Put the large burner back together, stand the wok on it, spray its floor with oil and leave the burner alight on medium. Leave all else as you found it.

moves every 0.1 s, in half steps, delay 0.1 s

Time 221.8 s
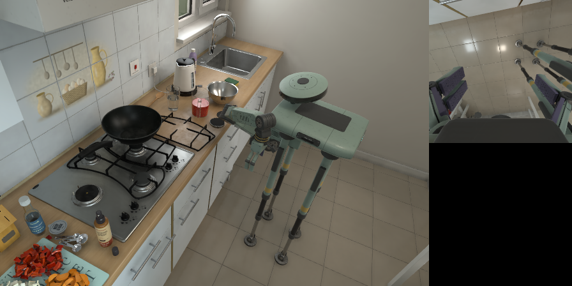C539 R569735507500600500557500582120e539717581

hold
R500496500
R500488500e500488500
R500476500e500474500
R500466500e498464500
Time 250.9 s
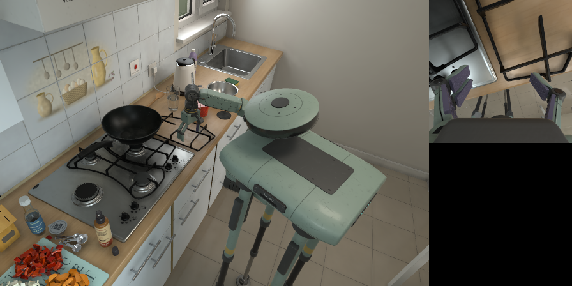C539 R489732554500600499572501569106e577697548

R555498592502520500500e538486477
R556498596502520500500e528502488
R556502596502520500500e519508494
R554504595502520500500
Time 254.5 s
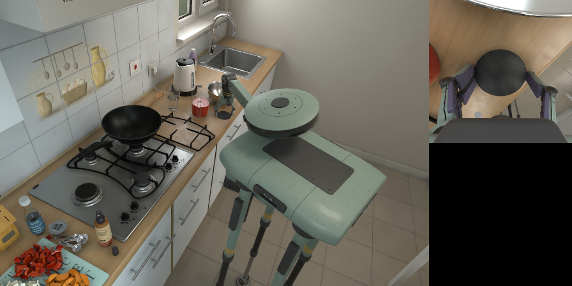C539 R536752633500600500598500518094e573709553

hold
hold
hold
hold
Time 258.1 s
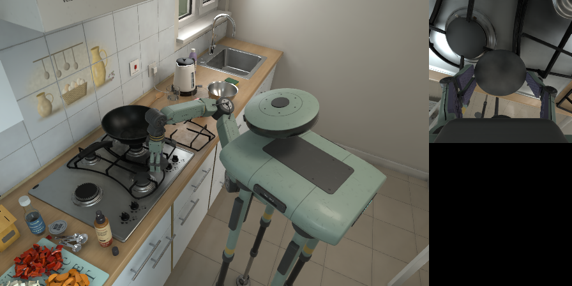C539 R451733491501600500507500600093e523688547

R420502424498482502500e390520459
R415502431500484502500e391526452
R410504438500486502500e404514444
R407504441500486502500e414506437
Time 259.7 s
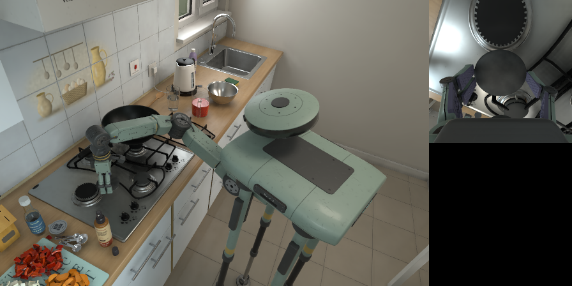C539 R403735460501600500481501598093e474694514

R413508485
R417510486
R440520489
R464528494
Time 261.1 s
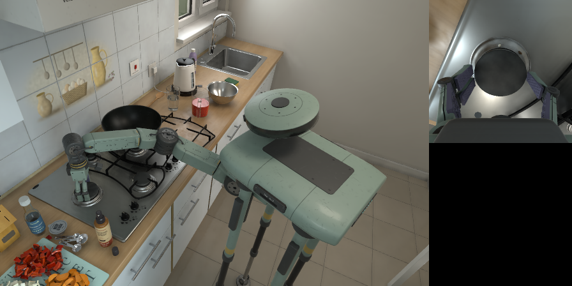C539 R382744456500600500481500598100e462701493

hold
hold
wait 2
R506478501
R517456504500500500460
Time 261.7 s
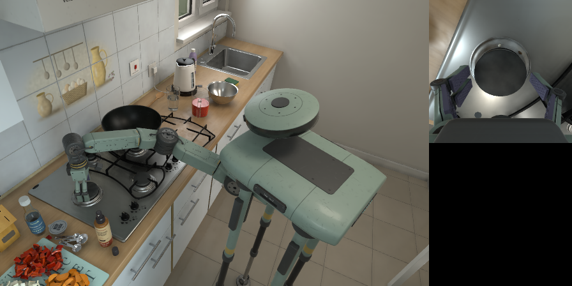C539 R383742456500600500481500598106e462700494

R548452512500506500460
R578462520500512500460
R593472524500514500460
R598480527500518500460
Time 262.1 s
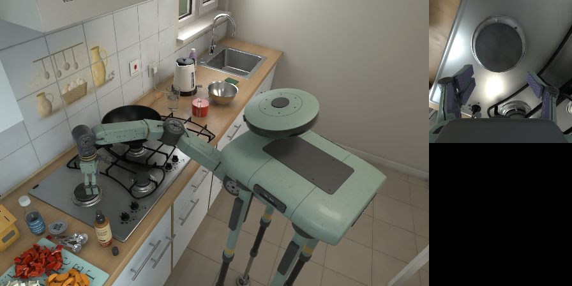C539 R397733460499600500488500599088e471694508

R593486533497532503460
R586492536495550507460
R579498542493572514460e580486585
R572500546492588518468e584498582
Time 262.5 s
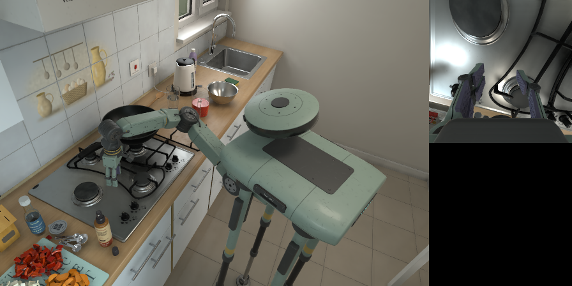C539 R414731466494600499516502599056e482690522

R570502550490594521500e581518578
R569504552490594521500e582512566
R565504555490594521500e580510556
R564502558490594521500e576512549
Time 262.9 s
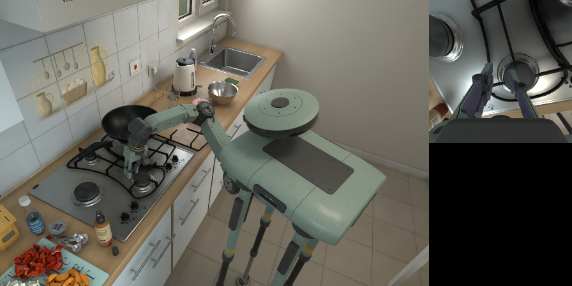C539 R431732478475597504580518558028e505692542

R562502558488588519500e581506542
R563502562486580520500
R569500571482572520500
R570500577478564521500
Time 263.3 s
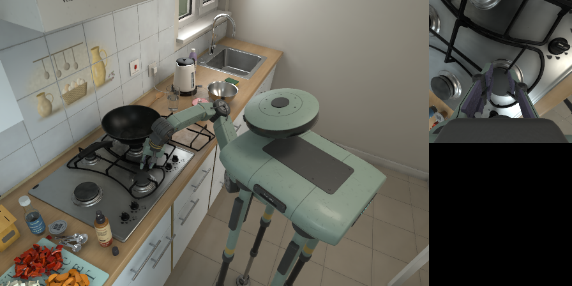C539 R445732492465593512594535501028e526693550

R570500583476562522500
R565498582476560522500
R566496584476562522500e638536504
R564496584478560521500e636536493
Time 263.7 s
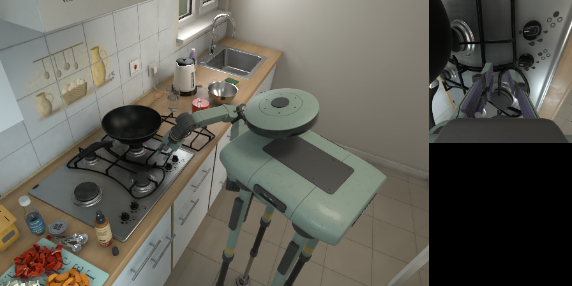C539 R460732510455588515575546452028e556702555

R564498586478560521500
R563500589476560522500
R558500587474554522500
R559502589470550523500
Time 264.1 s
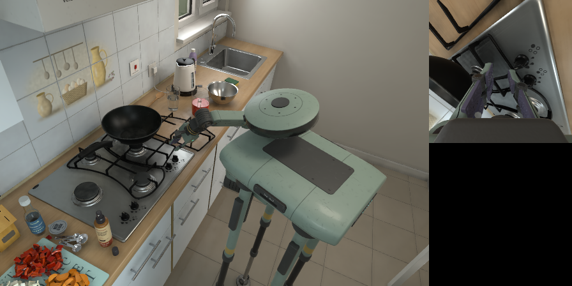C539 R474731529448583520538544418028e583715550

R557502590470548523500
R555502592471548525500
R555502592471548525500
R555504590470546523500
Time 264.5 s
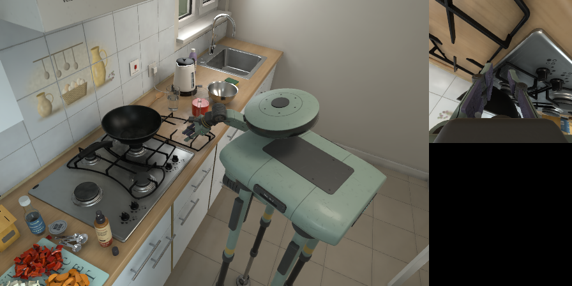C539 R486732549440577522498526403028e600732540

R552504589470544523500
R547502582474542522500
R537502564479534517500
R524502542486522511500
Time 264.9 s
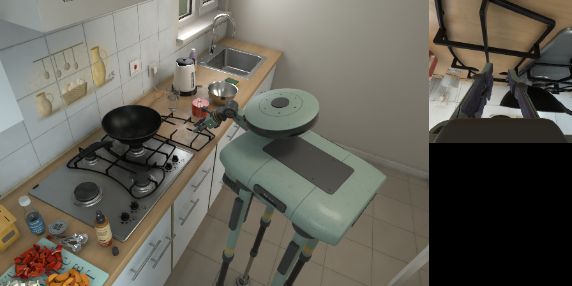C539 R497732566435572526467503406028e607742532

R513500522495512505500
hold
hold
hold
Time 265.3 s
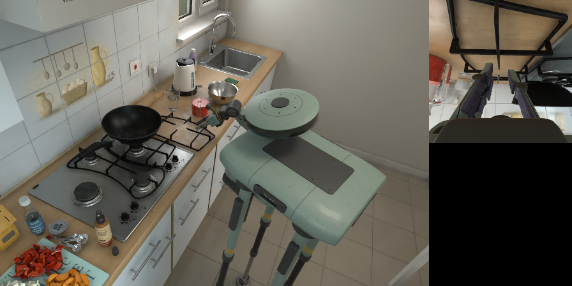C539 R498732569435571527462500408028e608743531

R489514506
R480526513
R474536514
R474540514498498500500
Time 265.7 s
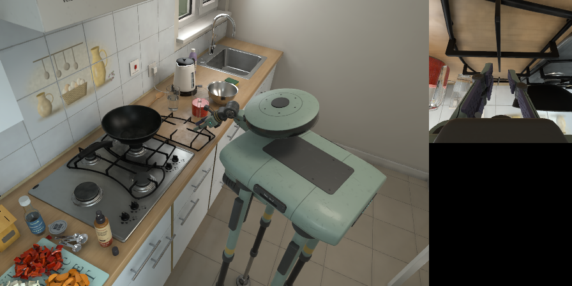C539 R496736571435571527462500408028e607744532

R478538513
R484532510
R489524505
R494516501
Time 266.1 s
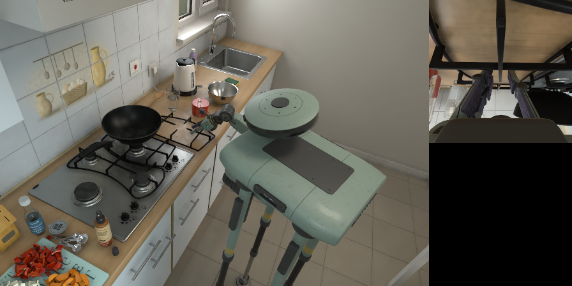C539 R491744573434571526463499407028e604748533

R498508500
hold
R500504500500500500472
hold
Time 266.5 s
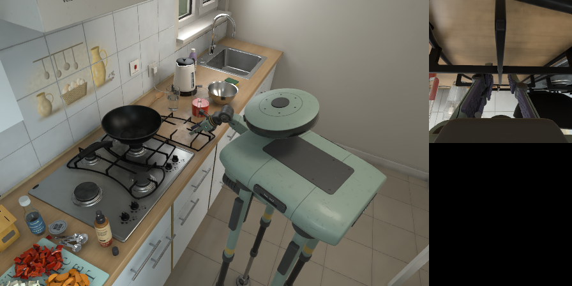C539 R491745573434571526463500407028e604749533

hold
hold
hold
R502502498
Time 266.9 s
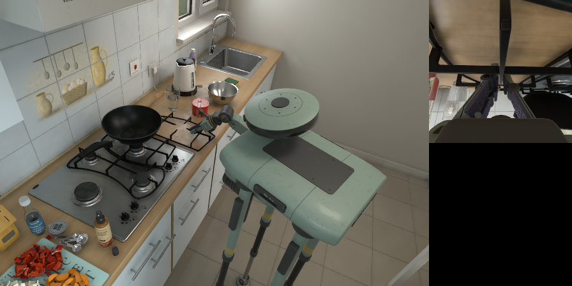C539 R490745573434571526463500407005e604750533

hold
hold
hold
hold
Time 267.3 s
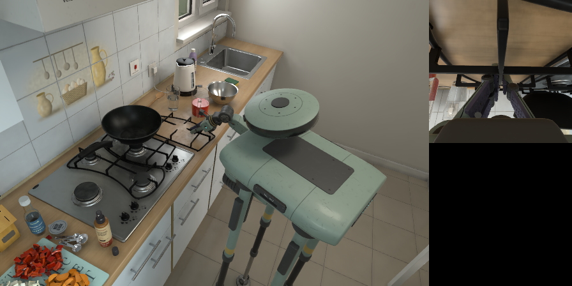C539 R490745573434571526463500407005e604750533

Re496514499
Re480530504
Re475542506
R504500499500502500500e473536506
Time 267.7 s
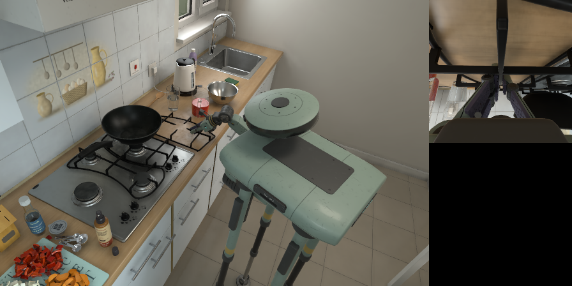C539 R491745573434571526462500407005e602752534

R509490496500508500500e492518500
R518476490500516500500e506490499
R529456483502528500500e516466500
R534442476503532503500
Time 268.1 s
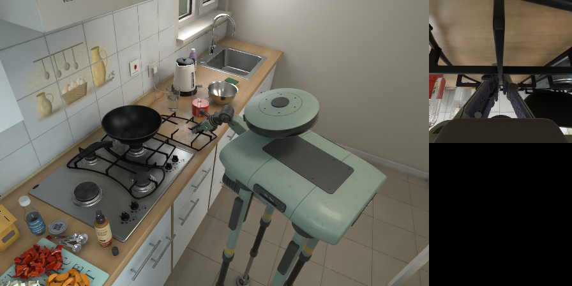C539 R494741571440572534451500413005e600753535

R540428467503524505500
R542420458501516504500
R542416450503508503500
R541414446503506503500
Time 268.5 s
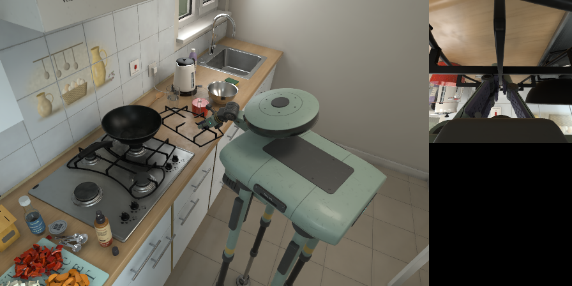C539 R503725563445572543439500421005e605739535

R541414444503506503500
R540416442503506503500
R530422432
R515430419503502505500
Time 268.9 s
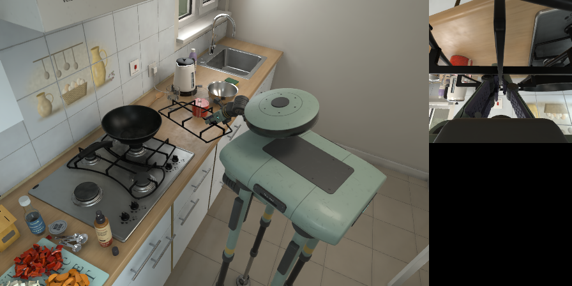C539 R510710551447572545435500424005e609728533

R492448408503496503500
R472470402503488503500
R460488400501484504500
R451496400501484504500
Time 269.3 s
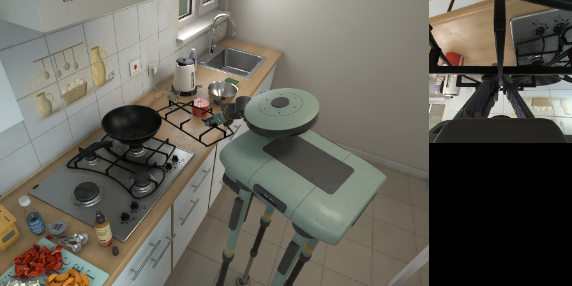C539 R508701532446572543438501421005e609713531

R447500399501484504500
R448500403501486504500
R447500401501486504500e453428510
R447500399501484504500e441426509
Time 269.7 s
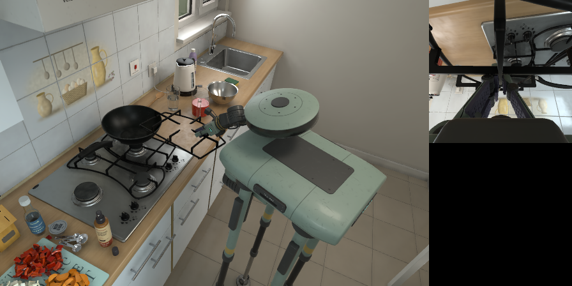C539 R497702511442572538446501416005e602698533

R447500399501484504500e425428514
R447500401501486504500e395430525
R449500401501486504500e375434528
R450500405501484504500e392434503
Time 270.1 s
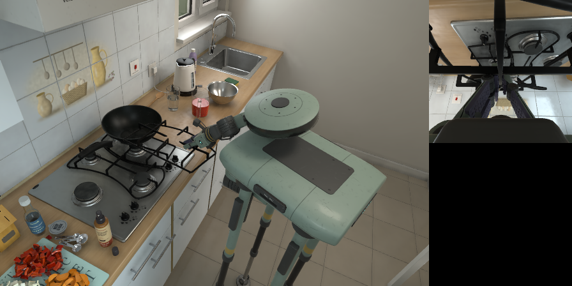C539 R485703489439572533454501411005e584680536

R458502419501486504500e407448496
R466506440499490504500e383482516
R468508450499492504500e354502526
R466514446501492506500e338508515
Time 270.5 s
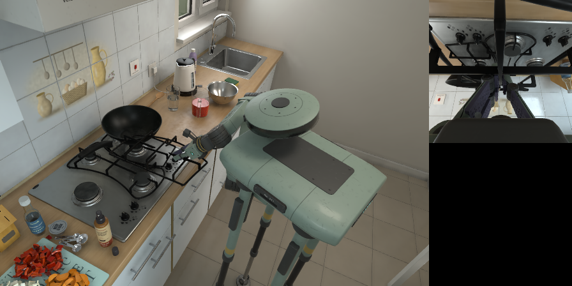C539 R475705472436572527462500408005e551670538

R462524441501494506500e331508494
R458532438e337506475
R451544437e349508458
R445554436e366512448
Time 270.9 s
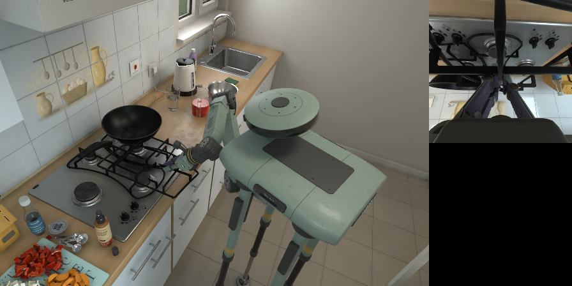C539 R466713460435571526463500407005e516671534

R432552443e376528450
R419542457e395542460
R405532470e408560471
R400520483e435552482
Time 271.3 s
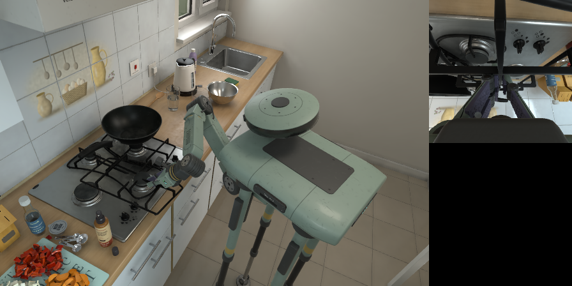C539 R451723450435571526464500407005e497676526

R396514492e460532484
R393508497
R391508498
R393506499501502506500e467526479
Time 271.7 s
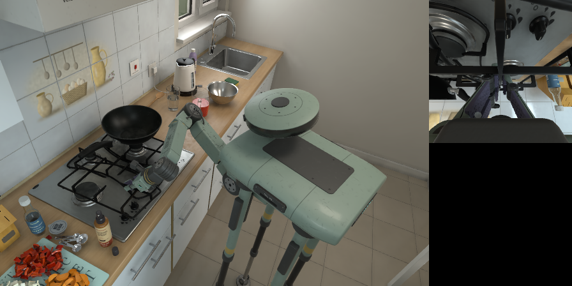C539 R425727448435572525464500407005e484686521

R396506501e456546477
R402506499e462540476
R422504501501500504500
R445498502
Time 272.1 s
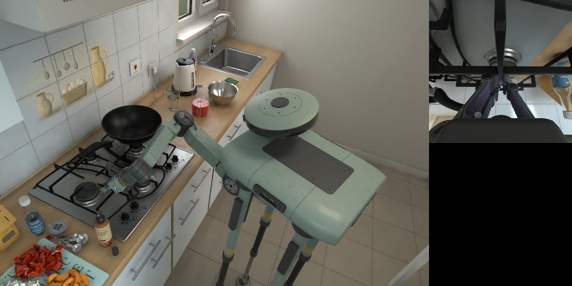C539 R404730448435572526463500407005e476694516

R468494503
hold
hold
hold
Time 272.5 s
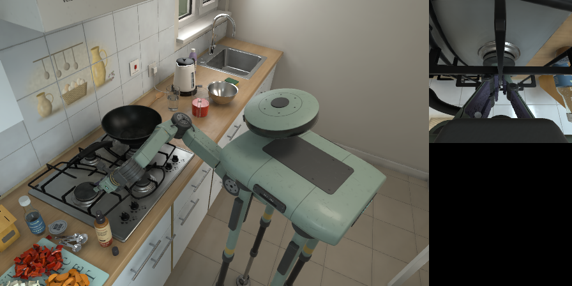C539 R400730448435571526463500407005e475694515

R500494502503502503500
hold
R500502500
R500518500501500506500
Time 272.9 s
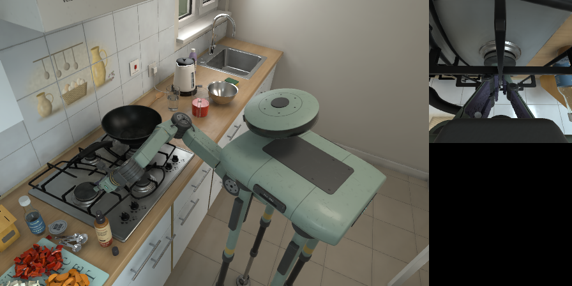C539 R400730448435571527462500408005e475694515

R498532500
R500538500
R502536500
R502532500
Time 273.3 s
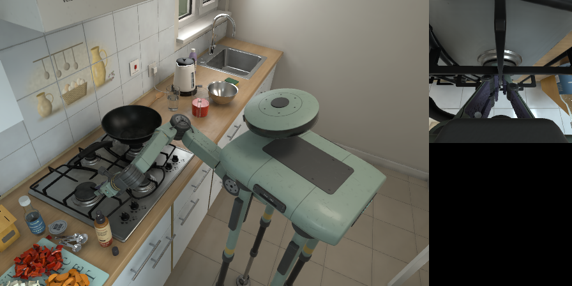C539 R400739448434570527462500408005e474698516

R502526500
R500518500
R500510500
hold
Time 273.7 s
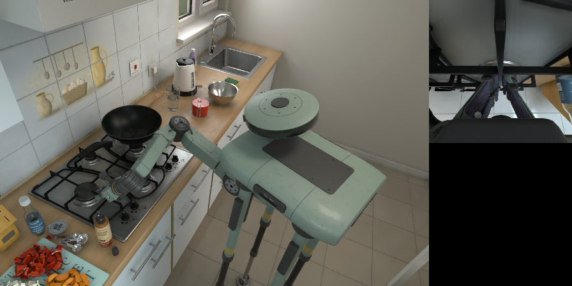C539 R400743448434570527462500408005e473700516

hold
R502498500
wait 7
R500500500500500500522
hold
hold
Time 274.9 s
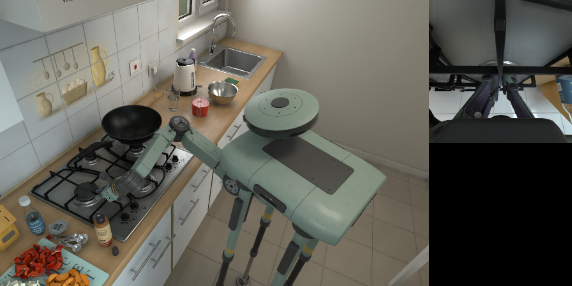C539 R400743448434570527462500408006e473700516

hold
hold
hold
hold
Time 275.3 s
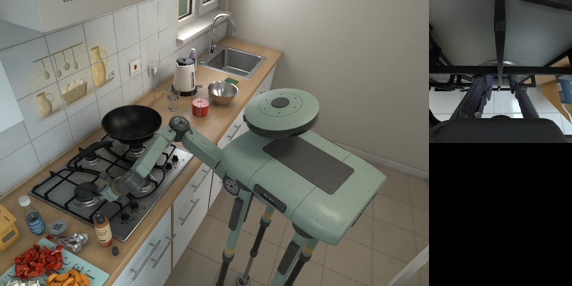C539 R400743448434570527462500408028e473700516

hold
R510480498500500498500
R516458500498504498532
R514438526492520502500
R506428554485540505500
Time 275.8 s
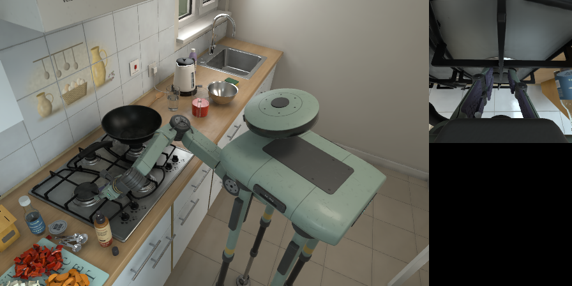C539 R402737448435571528459499409029e475696516

R501424571479550509500
R498426576479554509500
R497424580479556509500
R499426578479556509500
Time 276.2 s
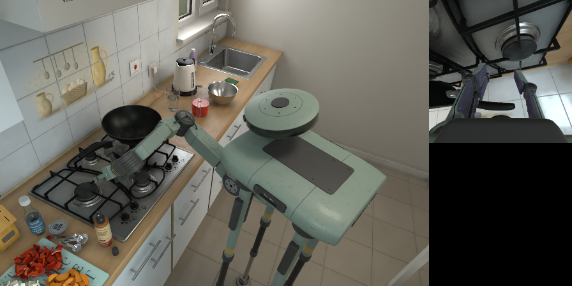C539 R402723462442572538433485427056e478692518

R495426581479556509500
R491434578479556509500
R483456571475558510500
R473476565473562508500
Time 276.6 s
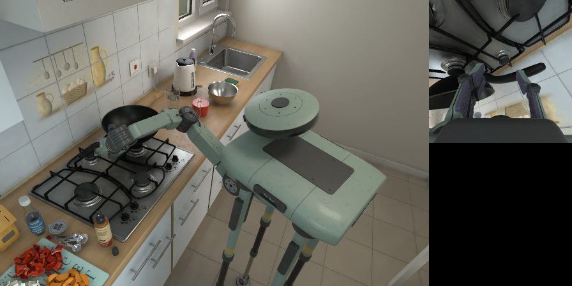C539 R401706481458577548410469470060e481686518

R468494558473560508500
R467500552475558508500
R474504539481544506500
R481502527487530505500
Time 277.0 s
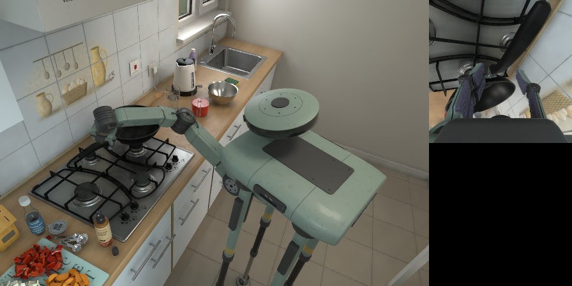C539 R395704492474584547408464514060e478687514

R489502515495516503500
hold
R500500500
hold
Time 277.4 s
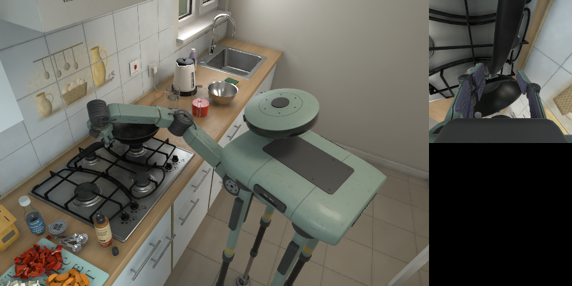C539 R392705496479587545412463529060e476688512

R500500500500500500500
R498508500501502494500e495494487
R495516505503506487500e492486473
R492522510506510480500e486480456
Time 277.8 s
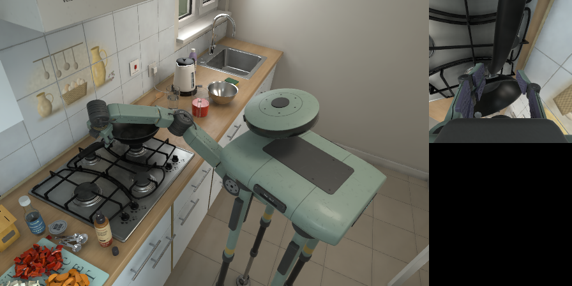C539 R392705496480587546411464530060e476688511

R492528512507512474500e480480439
R493532514506512470500e476484428
R495534513506512470500e474492420
R499534513506510472500e474498418
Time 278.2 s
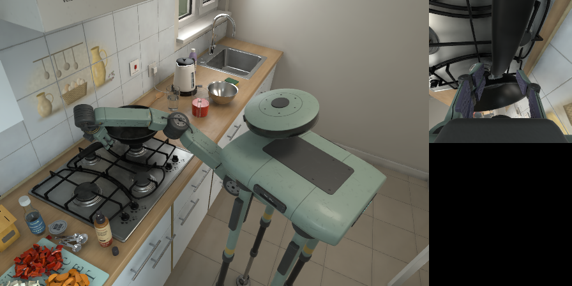C539 R391711499501587550409480536060e471684499

R503532512504508472500e472512420
R503530512503506479500e476520440
R502532510503504487500e486520472
R504534509
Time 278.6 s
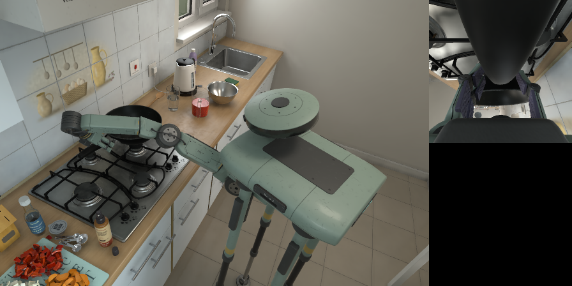C539 R391719501522583552409498542060e465687481

R503528505500500498500
R501518504
R500506500500500500500
R500502500
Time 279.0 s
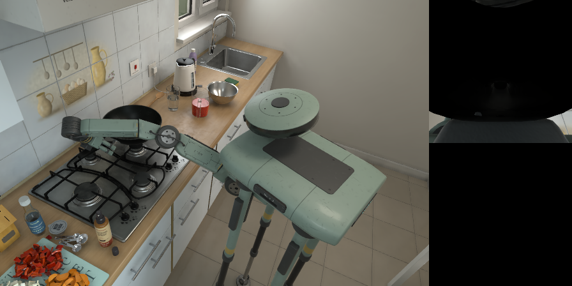C539 R391724503524582552409500542060e465687484

R500500500500500500460
R500500500500500500460
R500500500500500500460
R500500500500500500460
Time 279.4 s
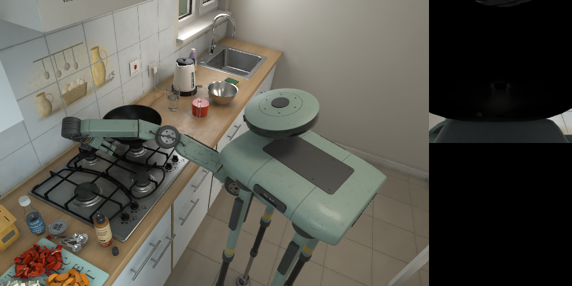C539 R391725502524582552409500542051e465687484

R500500500500500500460
R500500500500500500462
hold
hold
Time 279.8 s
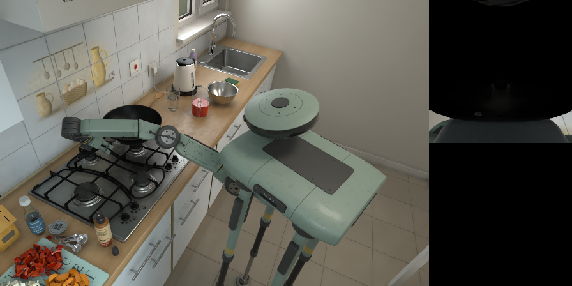C539 R392724502524582552410500543027e465687484

hold
hold
hold
hold
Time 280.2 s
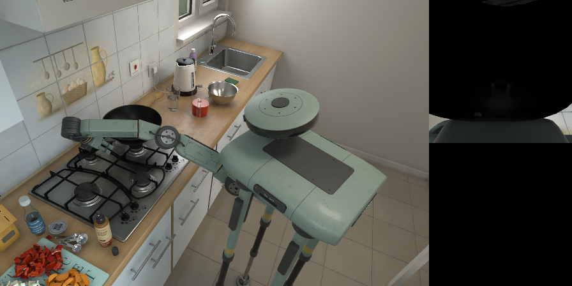C539 R392725502525582551410500543027e465688483

R505486497502494500500
R513472493502488500500
R522468487502480500500e531460536
R530474479508474498500e530472551
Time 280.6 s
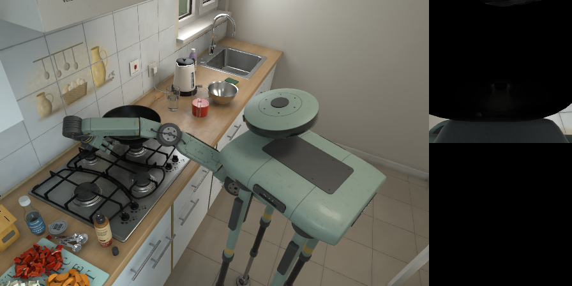C539 R392723501521584550408501538027e468684486

R533476466511466495500e527488558
R540480458509458496500e530492561
R546484457508454498500e534492560
R551488460508454498500e536492553
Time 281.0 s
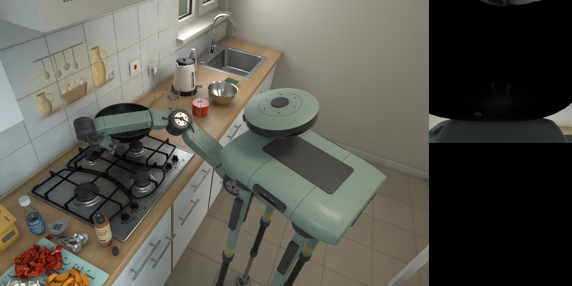C539 R399719495506584554401499512027e476679501

R553490462510454498500e535490546
R553494464510454498500e536490541
R554494468510456498500e537490537
R554496468510454500500e531504540
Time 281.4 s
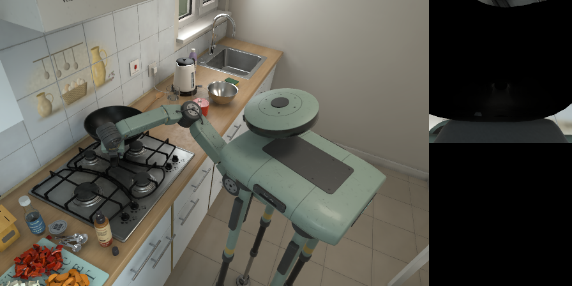C539 R411718486482584551405498470027e488677518

R549494473511454502500e524520544
R544494478509454502500
R545496482507454503500
R545496482507456505500
